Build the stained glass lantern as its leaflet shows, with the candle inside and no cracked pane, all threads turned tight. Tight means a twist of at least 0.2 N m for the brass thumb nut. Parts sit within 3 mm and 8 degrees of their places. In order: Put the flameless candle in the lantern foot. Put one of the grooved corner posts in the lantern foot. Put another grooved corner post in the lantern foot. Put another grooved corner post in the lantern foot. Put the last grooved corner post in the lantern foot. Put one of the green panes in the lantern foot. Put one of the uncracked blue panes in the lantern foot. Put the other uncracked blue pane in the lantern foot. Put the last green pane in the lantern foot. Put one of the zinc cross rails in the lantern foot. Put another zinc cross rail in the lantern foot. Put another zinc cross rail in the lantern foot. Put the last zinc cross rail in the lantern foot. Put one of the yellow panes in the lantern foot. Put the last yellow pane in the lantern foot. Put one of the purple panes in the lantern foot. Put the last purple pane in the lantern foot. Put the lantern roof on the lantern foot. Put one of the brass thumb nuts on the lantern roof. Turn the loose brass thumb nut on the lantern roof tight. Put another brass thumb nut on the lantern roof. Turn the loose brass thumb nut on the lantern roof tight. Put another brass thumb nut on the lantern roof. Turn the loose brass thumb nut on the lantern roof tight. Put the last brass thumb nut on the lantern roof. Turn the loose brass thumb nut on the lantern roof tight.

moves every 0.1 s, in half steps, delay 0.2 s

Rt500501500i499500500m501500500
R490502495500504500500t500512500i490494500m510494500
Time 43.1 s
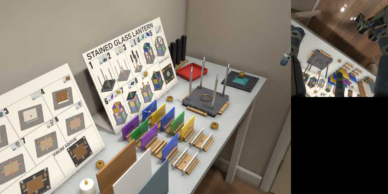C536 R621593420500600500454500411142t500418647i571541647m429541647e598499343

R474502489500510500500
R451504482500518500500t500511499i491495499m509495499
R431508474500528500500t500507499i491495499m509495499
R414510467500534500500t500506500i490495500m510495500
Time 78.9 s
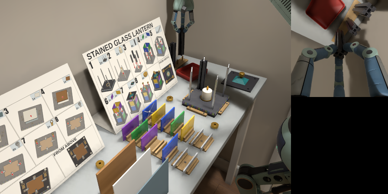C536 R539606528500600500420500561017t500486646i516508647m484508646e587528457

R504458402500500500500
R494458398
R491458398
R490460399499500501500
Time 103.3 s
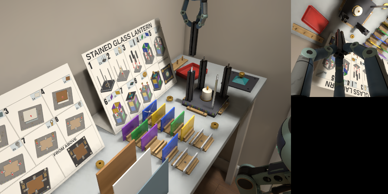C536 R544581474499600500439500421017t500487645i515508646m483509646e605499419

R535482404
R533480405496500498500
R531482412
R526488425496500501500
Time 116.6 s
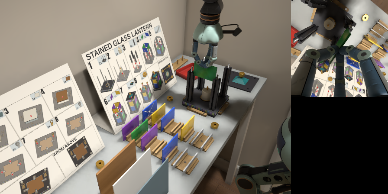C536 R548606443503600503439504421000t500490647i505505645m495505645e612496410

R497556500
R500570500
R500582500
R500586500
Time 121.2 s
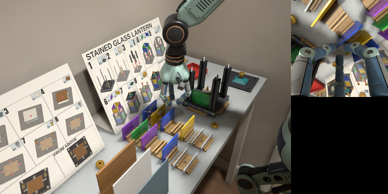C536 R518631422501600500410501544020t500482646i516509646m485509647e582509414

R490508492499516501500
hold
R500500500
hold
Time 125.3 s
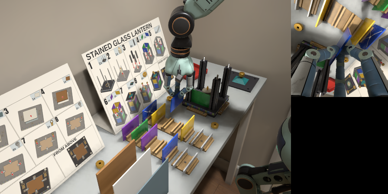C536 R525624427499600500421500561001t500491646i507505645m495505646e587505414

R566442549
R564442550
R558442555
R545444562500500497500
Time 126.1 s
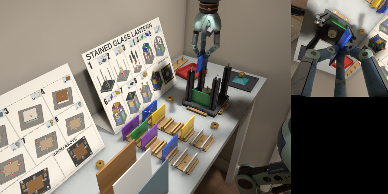C536 R547600449500600499421501561001t500491646i507505645m495505646e612496411

R494500529
R496514514
R498512504
hold
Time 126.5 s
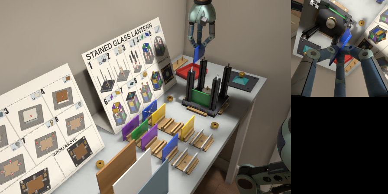C536 R545597460503600497421504561001t500491646i507505645m495505646e607498415

R500500500
hold
R500502500
R500512500500502500500
R501524501
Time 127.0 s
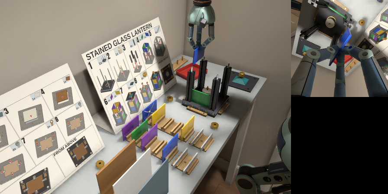C536 R545598461503600497421504561001t500491646i507505645m495505646e606498416

R501526501
R500522500
R501518499
R501516499
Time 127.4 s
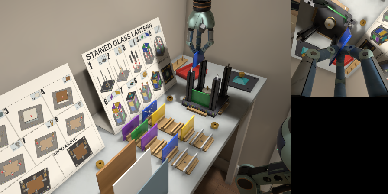C536 R545603461503600497421504562001t500491646i507505645m495505646e604499417

R500510500
hold
hold
R500516500
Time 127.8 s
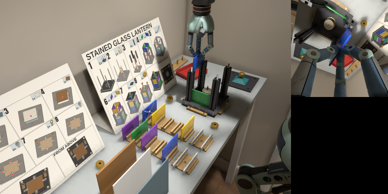C536 R545606461503600497421504562001t500491646i507505645m495505646e603499418

R500534500
R499554501
R499570501
R499582501
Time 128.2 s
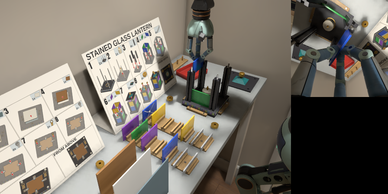C536 R545611461503600497421504562001t500491646i507505645m495505646e602500419

R499586501
R500578500
R500560500
R501542499
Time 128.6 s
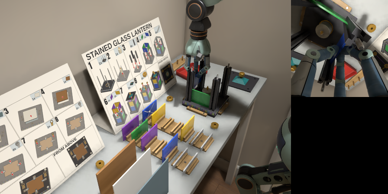C536 R545629461503600497421504562001t500491646i507505645m495505646e593505425

R503526500
R501514501
hold
hold
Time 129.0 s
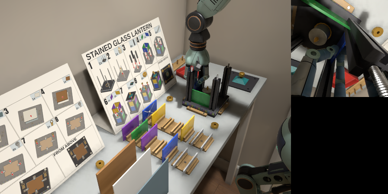C536 R545637461503600497421504562000t500491646i507505645m495505646e588509429

Rt500511494i490493493m511491492
Rt500504498i496497498m504497497
Rt500499500i501500500m499501500
Rt500497500i503502500m497502500
Rt500495500i504502500m496502500
Ri502501500
Rm496502500
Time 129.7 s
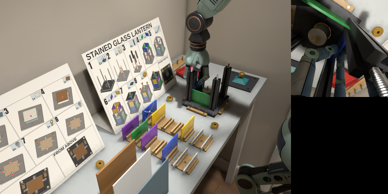C536 R545638461503600497421504562006t500488647i509507645m493507646e588509429

Ri502500501m496501501
Ri503500501m496500501
hold
Ri502501501m498500500
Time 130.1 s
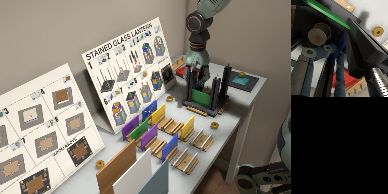C536 R545638461503600497421504562012t500485647i511507645m489508646e588509429

hold
Rm499500500
R500496500
R500482500i501500500
R500466500
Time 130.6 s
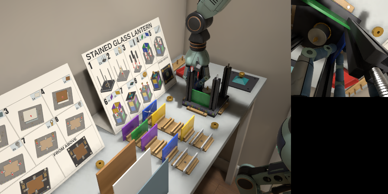C536 R545638461503600497421504562015t500485647i513508646m487508646e588509429

R500444500
R500424500
R500412500
R500414500t500497500i502501500m498501500
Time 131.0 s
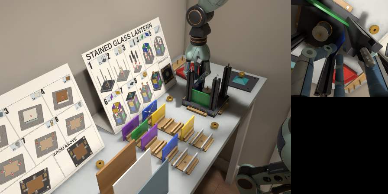C536 R545630461502600498421503562015t500485647i514508646m486508646e592506426

R500422500
R500440497t500498500
R501466489
R503486476500500500500
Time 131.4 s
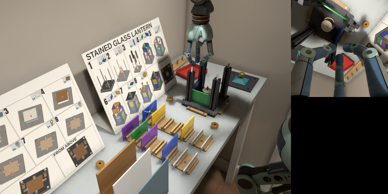C536 R545613461502600498421503562017t500483647i514508646m486508646e601500420

R505502455501500501500
R507514437501500501500
R505522420503500503500
R500526408
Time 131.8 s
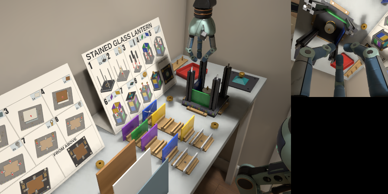C536 R546607456502600498421503562020t500482647i516509646m485509647e605498416

R486528404500500503500
R471532408
R456534413
R448536418
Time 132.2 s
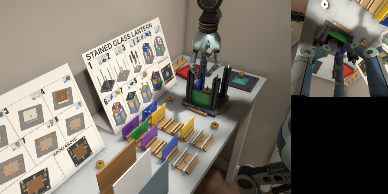C536 R545613437500600500421500562020t500482647i516509646m485509647e608497411

R445536421
R446536419
R446534419
R443536419
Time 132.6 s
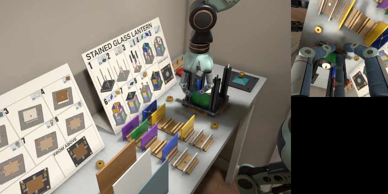C536 R535620418501600500421500562020t500482647i516509646m485509647e598500411

R443536419
R446534422
R450532427
R456528437
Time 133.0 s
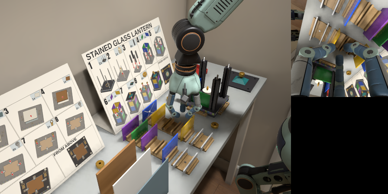C536 R523628400501600500421500562020t500482647i516509646m485509647e585506407

R468522453
R477514469
R489506485
hold
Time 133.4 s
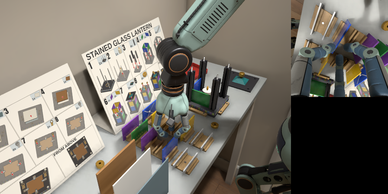C536 R514633388501600500421500562020t500482647i516509646m485509647e575512401

R500500500501498501500
hold
R500500500500500500500
R501502501
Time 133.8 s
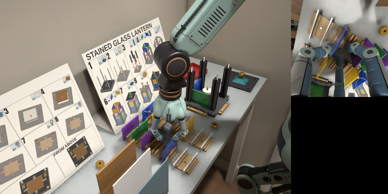C536 R512635385500600500421500561020t500482647i516509646m485509647e574513400

R503508500
R504516502
R503520500500498500500
R500520500
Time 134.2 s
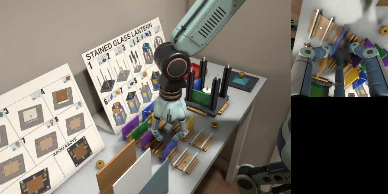C536 R513635385500600500421500561020t500482647i516509646m485509647e574513400

R500520500
R500518500
hold
hold
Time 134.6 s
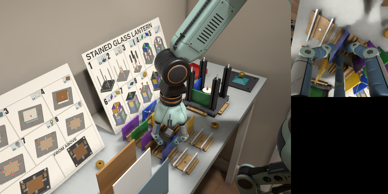C536 R513640385500600500421500561020t500482647i516509646m485509647e571515400

Rt500505500i496498500m504498500
hold
Rt500505500m504498500
Rt500505500i496498500m504497500
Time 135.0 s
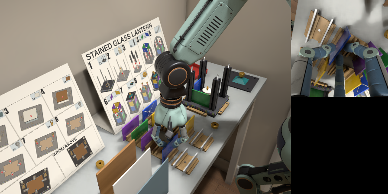C536 R513641385500600500421500561019t500483647i515509646m485509647e571515400

Rt500505500i496498500m504497500
Rt500505500i496498500m504497500
R500502500t500500499i496497500m500500499
Rt500499499i495496500
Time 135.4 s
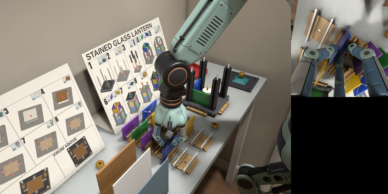C536 R513641385500600500421500561008t500489647i511507647m489506647e571515400

Rm499500499
Rt500502499i498498498m501499499
Rt500508497i493495494m508495496
Rt500513494i487491490m514491492
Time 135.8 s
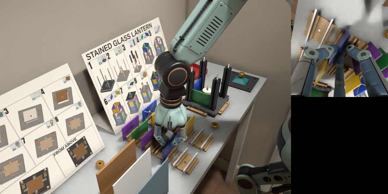C536 R513641385500600500421500561006t500487647i507505648m490506646e571515400

Rt500515492i484489488m517490489
Rm515491490
Rm513491491
Ri486489490m514491491
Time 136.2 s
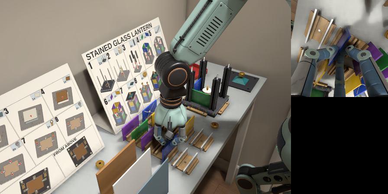C536 R513641385500600500421500561001t500490646i505505646m494505645e571516400

hold
R500496500
R500484500
R500468500
R500450500
R501440501
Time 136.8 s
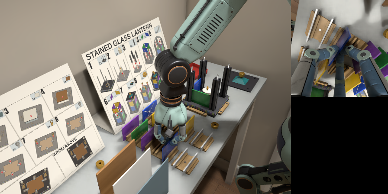C536 R513639385500600500421500561001t500490646i505505646m494505645e571515400

R512434511
R527436521
R546444534
R563452546
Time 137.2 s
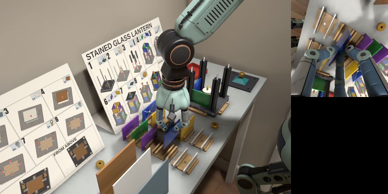C536 R515626386500600500421500561001t500490646i505504646m494505645e579509401

R570456553
R571456555
R572456556
R572456556
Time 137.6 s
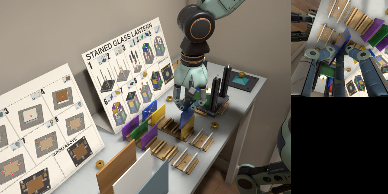C536 R529615397499600500420499561001t500490646i505504646m494505645e595501406

R571456557
R566460561
R563464570500502497500t500515492i487490490m514491490
R557468578
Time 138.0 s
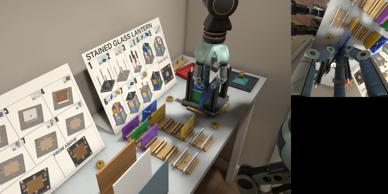C536 R544605409499600500420499561001t500490646i505504646m494505645e614495408

R551472583499500496500
R545476586
R539480588502500496500
R534484585502500496500
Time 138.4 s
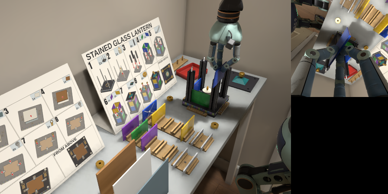C536 R556599426500600498421502561000t500490646i505505646m494505645e627493405

R527490572499500496500
R520498555
R512510535
R506518516
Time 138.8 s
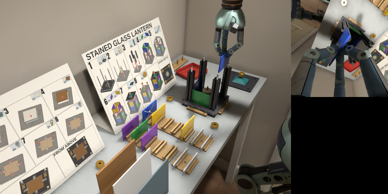C536 R563596442502600497421504561000t500490646i505505646m494505645e627493402

R503514506i487490491
R501506501501500499500
hold
hold
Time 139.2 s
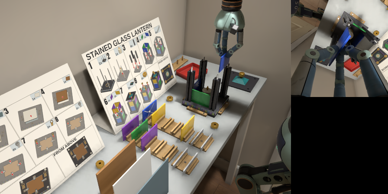C536 R565598446503600497421504561000t500490646i505505646m494505645e624494403

R499510501500502500500
R500522503
R500526503
R500524500
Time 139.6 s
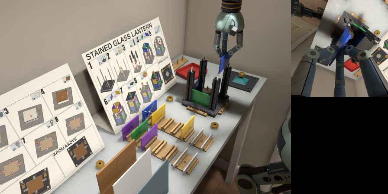C536 R565600446503600497421504561001t500490646i505505646m494505645e623494403

R501520499
R500514500
hold
R500502500i488490492m515491490
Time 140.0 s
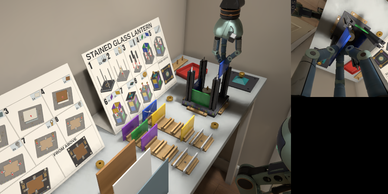C536 R565605446503600497421504562001t500490646i505505646m494505645e621494405

hold
hold
R500516500
R500536500
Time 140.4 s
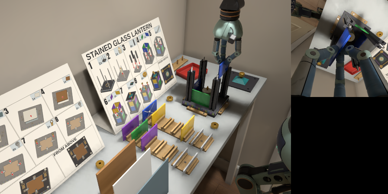C536 R565606446503600497421504562001t500490646i506505646m494505645e620494405

R500556500
R500570500
R500582500
R500586500
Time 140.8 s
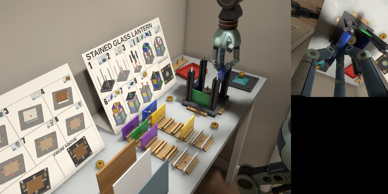C536 R565615446503600497421504562001t500490646i506505646m494505645e616495408

R500576500
R500560500
R501542499
R500526500
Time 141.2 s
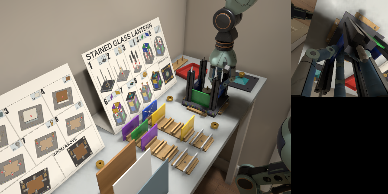C536 R564633446503600497421504562001t500490646i506505646m494505645e604499417

R500512500
hold
Rt500515491i488491492m513491490
hold
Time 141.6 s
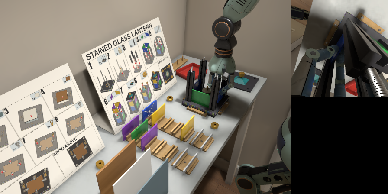C536 R565638446503600497421504562000t500490646i506505646m494505645e599501420

Rt500512494i491493494m510493493
Rt500504498i497497498m504497498
Rt500499500i501500500m499500500
Rt500497500i503501500m497501500
Rt500495500i504502500m496502500
hold
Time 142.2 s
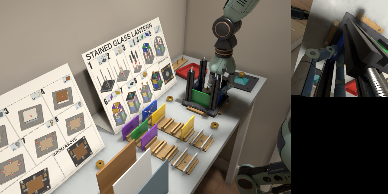C536 R565637446503600498421504562003t500489647i506505646m494506645e599501420

Rt500498500
Ri504502500m498501501
Ri504501500m497500501
Rm497500501
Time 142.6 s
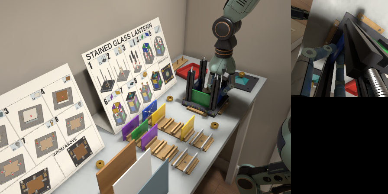C536 R565638446503600498421504562011t500484647i510507646m490507645e599501420

hold
hold
R500482500
R500462500
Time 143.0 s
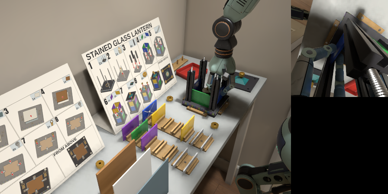C536 R565638446503600498421504562015t500485647i513508646m487507646e599501420

R500440500
R500422500t500499500
R499410501m499501500
R500408500t500498500i502501500m497502500
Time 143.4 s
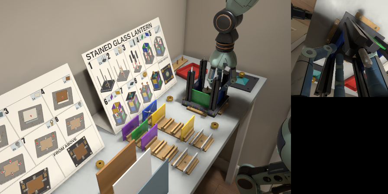C536 R565630446503600498421504562015t500485647i513508646m487507646e605498416

R500414500t500498500
R497426500
R489452494
R478476485
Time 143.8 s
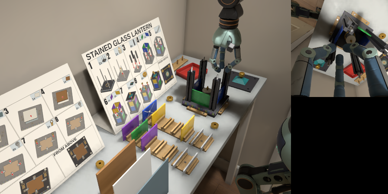C536 R565610446502600498421503561018t500483647i515509646m485509646e618494407

R462500473500500500500
R447518459
R435528449501500501500
R426532442
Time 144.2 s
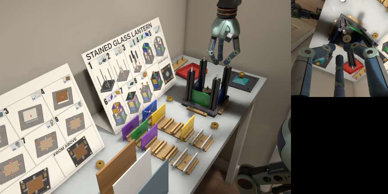C536 R560604443503600498421503562020t500482647i515509646m484509646e620494406

R421534439501500504500
R419534441
R419534444
R418536445500500503500
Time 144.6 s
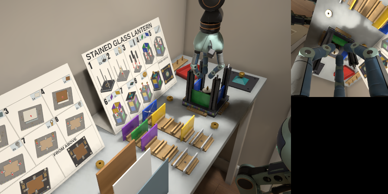C536 R544610430502600500421502562020t500482647i515509646m484509646e610496410

R416538449
R413540452
R412540456500500503500
R410542460
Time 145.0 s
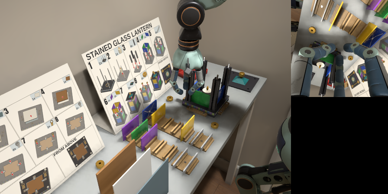C536 R526618419501600500421501562020t500482647i515509646m484509646e593502411

R408542464
R408542467
R419538473
R430534477
